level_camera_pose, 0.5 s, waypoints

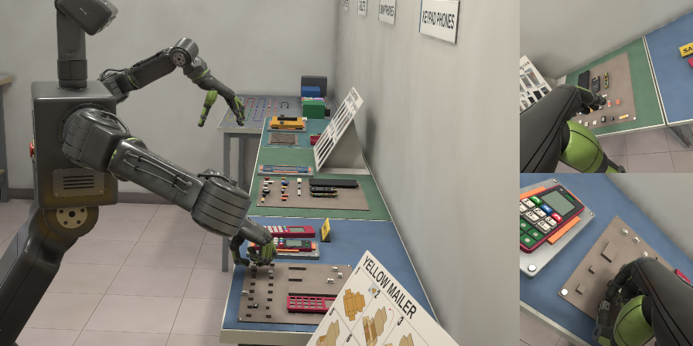R 1 613 1538, 0 100 0, 100 0 2, 7, tips 18 31 106, 18 63 108, 7 44 74, -10 40 66, -22 39 60. L -101 361 2013, 0 100 0, -95 0 -31, 96, tips 15 12 123, 21 -106 124, 4 -106 125, -13 -107 122, -28 -104 102. Base. Camera 1505, 1 24 97, 100 -3 0
R500653634500600500600500502007t500500500i500500500m500500500r500500500l500500500 L475590753500600500405500469096t500500500i500500500m500500500r500500500l500500500 B500500500

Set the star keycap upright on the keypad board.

R500653635500600500600500502001t500504498i501493499m500500499r500500499l501500499
